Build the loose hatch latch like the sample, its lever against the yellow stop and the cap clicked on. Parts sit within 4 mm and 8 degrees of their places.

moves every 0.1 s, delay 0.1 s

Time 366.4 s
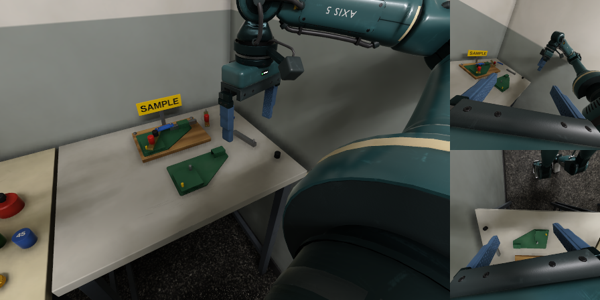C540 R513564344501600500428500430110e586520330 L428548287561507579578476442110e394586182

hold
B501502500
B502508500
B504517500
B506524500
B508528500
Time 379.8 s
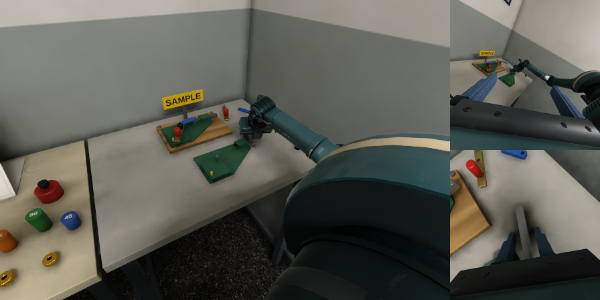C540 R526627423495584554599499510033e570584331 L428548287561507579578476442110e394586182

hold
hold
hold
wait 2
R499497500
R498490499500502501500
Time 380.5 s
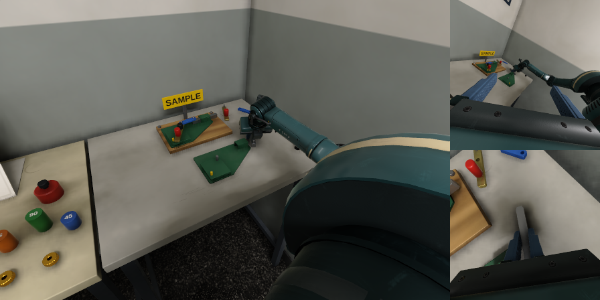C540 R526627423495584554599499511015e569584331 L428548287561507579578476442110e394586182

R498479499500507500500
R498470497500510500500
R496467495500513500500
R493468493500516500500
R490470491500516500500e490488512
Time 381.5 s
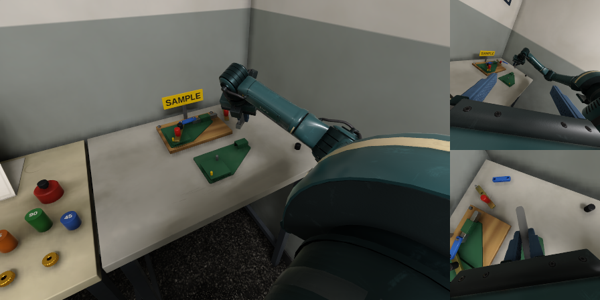C540 R515601414521584550592500462015e561574340 L428547287561507579578476442110e394586182

R476498481500517500500e477493509
R476504480500517500500e476494508
R476510480499517499500e476496505
R478515482499517500500e475498504
R481520484500516500500e477498503
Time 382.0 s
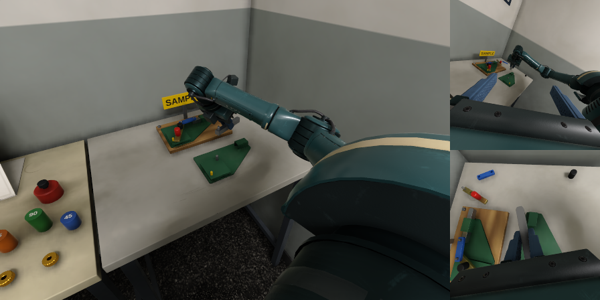C540 R502603403536584540575499434015e548571344 L428547287561507579578476442110e394586182

R484524485500516500500e479499502
R486526488499516500500e480498501
R489525491499515500500e481498501
R493520493500511500500e487499500
R497514495500507500500e492501499
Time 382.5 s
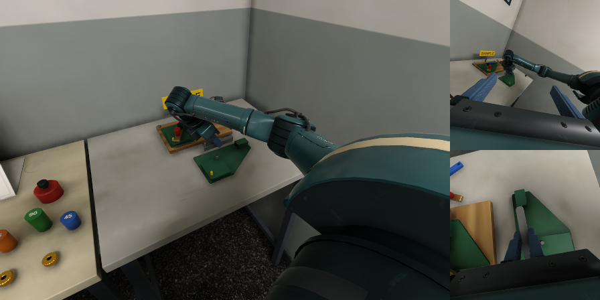C540 R495616397546584528553499415015e536570345 L428547287561507579578476442110e394586182

R499506498500504500500e496500499
hold
hold
hold
R501501502500499501500
R502504504e503497501
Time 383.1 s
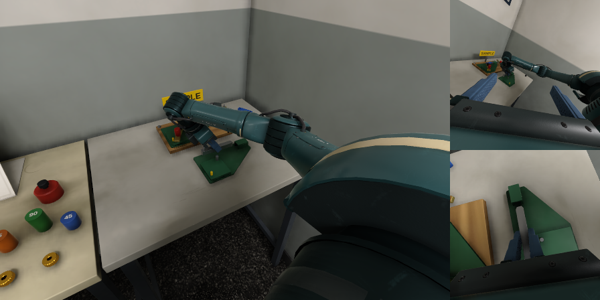C540 R495619396548584525549499413015e534570345 L428548287561507579578476442110e394586182

R504509504500499500500e503495502
R505511505
R505509504500499501500
R505506503
R506503503
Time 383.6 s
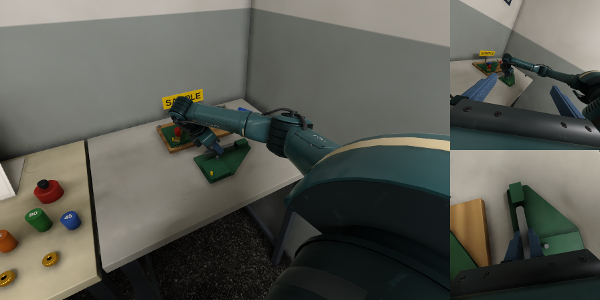C540 R497624398546585526550499414015e536569345 L428548287561507579578476442110e394586182

R508501504
R510499506
R513499508501500499500
R518500511
R520500511501500498500
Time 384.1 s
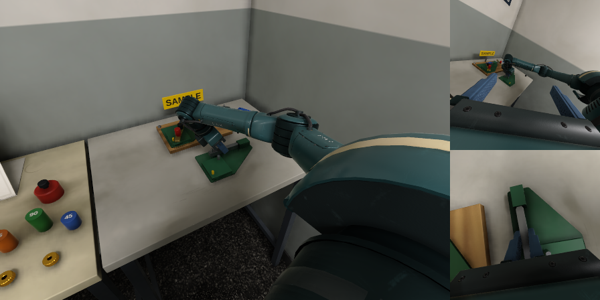C540 R501625401546585526551500414015e539569346 L428547287561507579578476442110e394586182

R518499510
R513499507
R508499505
hold
hold
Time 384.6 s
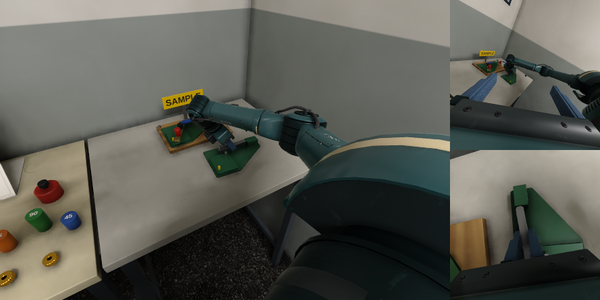C540 R508625405547584527551499414015e542568346 L428547287561507579578476442110e394586182

hold
R498500499499502500500
R495500498498504500500
R494500497498506500500
R497500498499507500500
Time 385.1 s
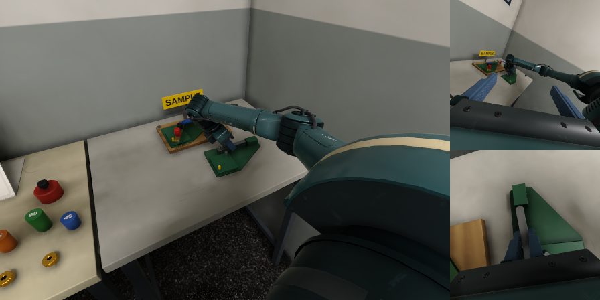C540 R507625405548584524548498412015e540568346 L428547287561507579578476442110e394586182

R500501499
R502501501500502500500
R504500502
R504500502
R506500502
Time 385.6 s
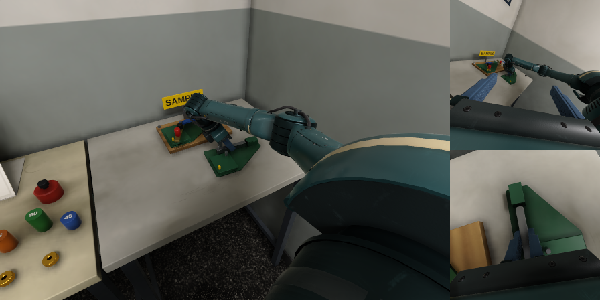C540 R507625405549585520542497409015e537568346 L428547287561507579578476442110e394586182

R507500502
R505500502
hold
hold
hold
R506500503
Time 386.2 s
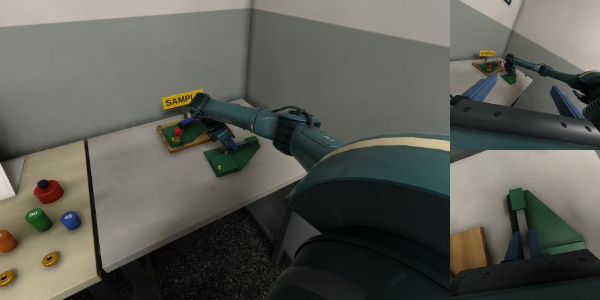C540 R510625406550584520542497409015e539568346 L428548287561507579578476442110e394586182

R513500506
R517499508501500500500
R516499507
R511499505
R507500504500500499510
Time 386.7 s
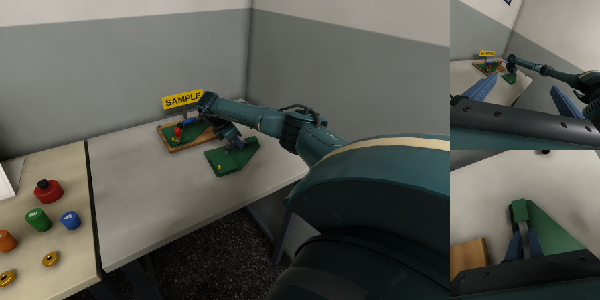C540 R516625409549584521542498409015e543567346 L428547287561507579578476442110e394586182

hold
hold
R500500500
R499500499
R492499496
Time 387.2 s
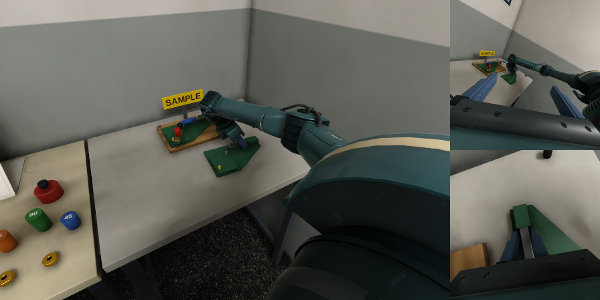C540 R518625410550584521542497409025e543567346 L428547287561507579578476442110e394586182

R485500493
R482500492
R483500492
R490500495
hold
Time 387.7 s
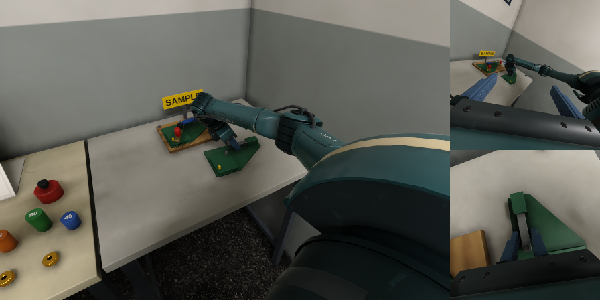C540 R511625406550584521542498409025e539568346 L428547287561507579578476442110e394586182

hold
R500500500499500500475
hold
hold
hold
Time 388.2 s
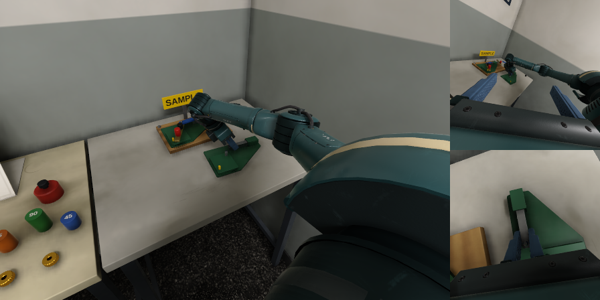C540 R510625406550584520542497409016e539568346 L428547287561507579578476442110e394586182

R501501500
R507501503
R514500507
R517500508
R515500507
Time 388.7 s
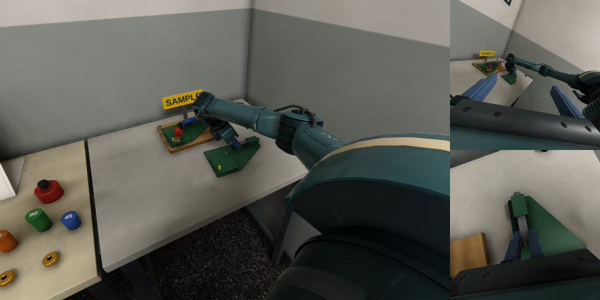C540 R514625408550584520542497409015e540568346 L428547287561507579578476442110e394586182

R511500505
R507500503
hold
R501500501
hold
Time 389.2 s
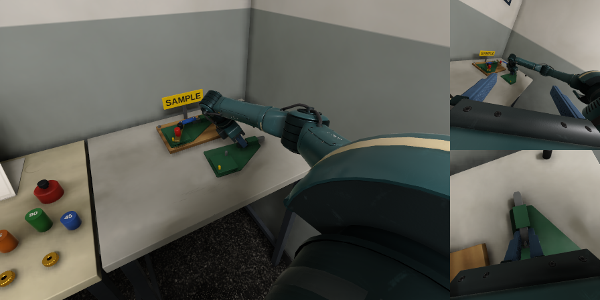C540 R518625410550584520542497409015e543567346 L428547287561507579578476442110e394586182

hold
R501500501
R502500501
hold
R501500501
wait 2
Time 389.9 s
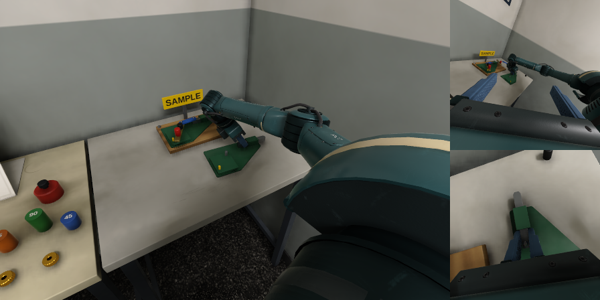C540 R519625410550584520542497409015e543567346 L428547287561507579578476442110e394586182

R500500500501500500510
hold
hold
hold
R500500500
R499496500
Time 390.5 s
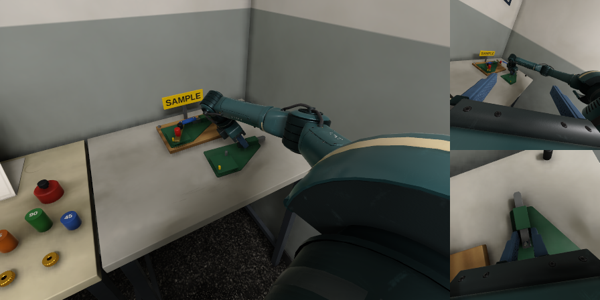C540 R519625410550584521542498409025e544567346 L428547287561507579578476442110e394586182

R499491500
R498482499
R497473498
R497468499
R497467499
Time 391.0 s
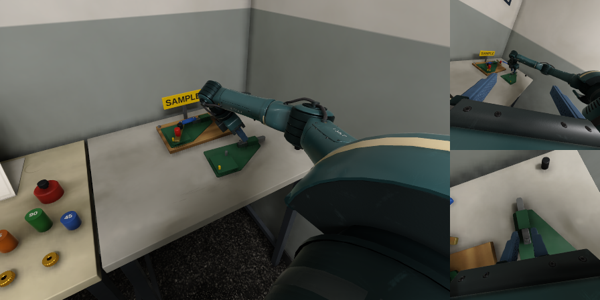C540 R518616409550584521542498409025e545564347 L428547287561507579578476442110e394586182

R498474499
R499483499
R500492500
hold
hold
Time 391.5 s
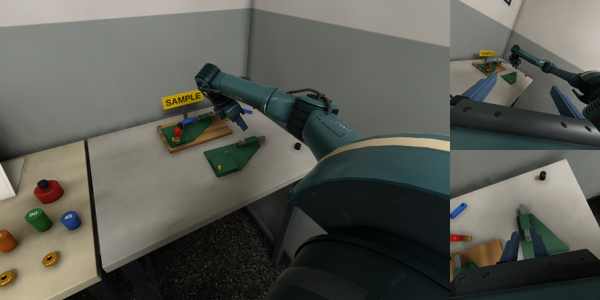C540 R517605409550584521541498409025e546560348 L428547287561507579578476442110e394586182

R500500500500499500500
hold
hold
hold
B504495500
B511487500
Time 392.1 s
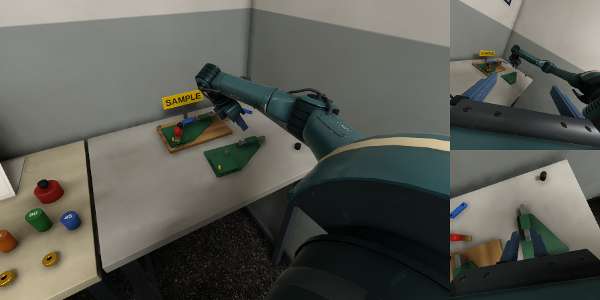C540 R517605409550584521542498409025e546560348 L428547287561507579578476442110e394586182

B518479500
B522474500
B523472500
B520475500
B515481500
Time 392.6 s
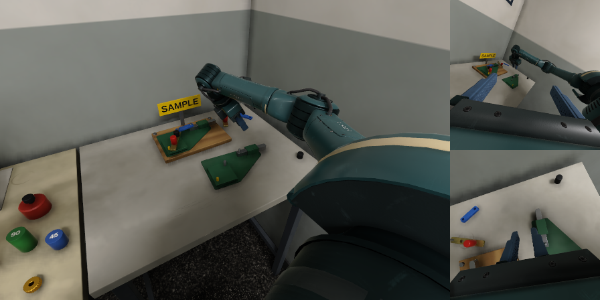C540 R517606409550584521542498409025e546560348 L428548287561507579578476442110e394586182

B509490500
hold
hold
hold
hold
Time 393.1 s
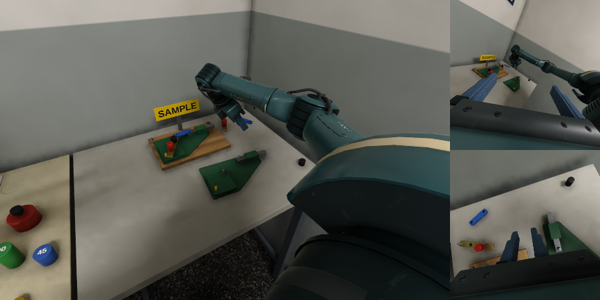C540 R517605409550584521542498409025e546560348 L428547287561507579578476442110e394586182

hold
hold
hold
R499499501500498500509
R498497503501495500500
R497495507501491500500
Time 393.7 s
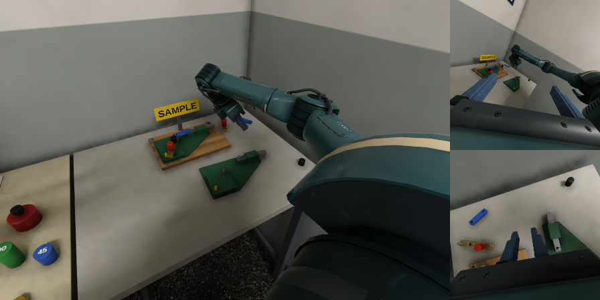C540 R517605409550584522543498410027e546560348 L428547287561507579578476442110e394586182

R495495510501488500500
R494496511502487499500
R493497512502486499500
R492497513502485500500
R493499513502484500500
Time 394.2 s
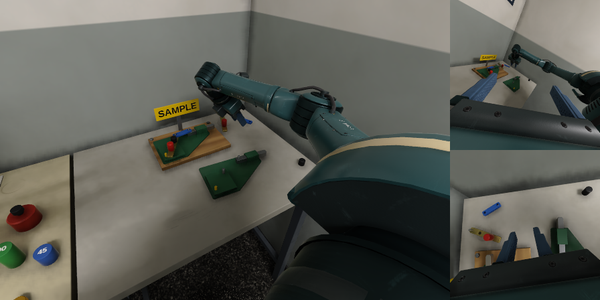C540 R514603414545583534562499421034e548559348 L428547287561507579578476442110e394586182

R493501513502484500500
R492502513502485500500
R492502513502485500500
R492503513502484500500
R492505513502484500500
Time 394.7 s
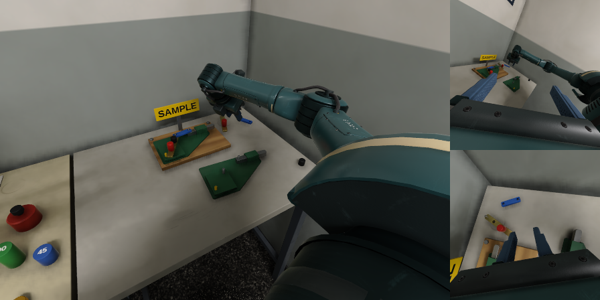C540 R509603422533581548582501443034e550558348 L428547287561507579578476442110e394586182

R493506512502484499500
R493507511502484499500
R493507510502484500500
R493508510502485500500
R493509509502485500500
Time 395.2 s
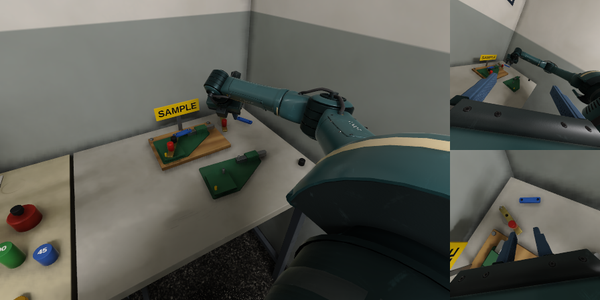C540 R505607428517579558596501471034e553559347 L428547287561507579578476442110e394586182

R493510508502484500500
R494509508502484500500
R495509507502485500500
R495510506502486500500
R496507504502490500500
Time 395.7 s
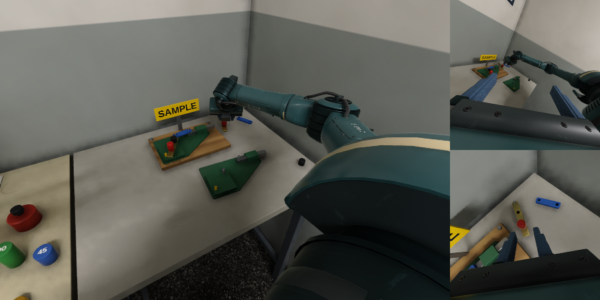C540 R502612432499577563600501500034e556561346 L428547287561507579578476442110e394586182

R498505502501494500500
R499502501500496500500
hold
R499500500500500500500
hold
